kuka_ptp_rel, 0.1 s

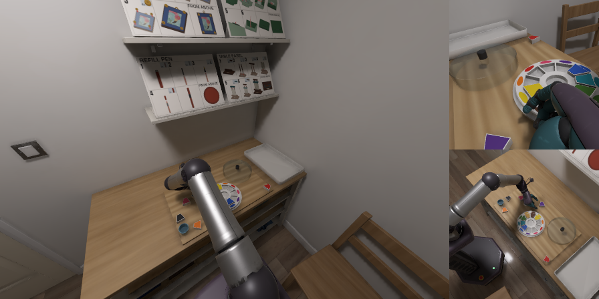R joints 0 71 14 65 109 -77 13, 667 -114 69, 50 -46 -73, -68 -73 0, 37, tips 15 11 124, 15 83 126, 6 43 74, -10 41 66, -22 40 59. Torso joints 729. Base. Camera 19 109 831, 69 -42 -59, -51 -86 0

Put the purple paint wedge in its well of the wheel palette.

PTP_REL {A1 -0.02, A2 0.80, A3 -0.07, A4 -1.12, A5 -0.18, A6 0.14, A7 -0.44}
GRIP(37.5)
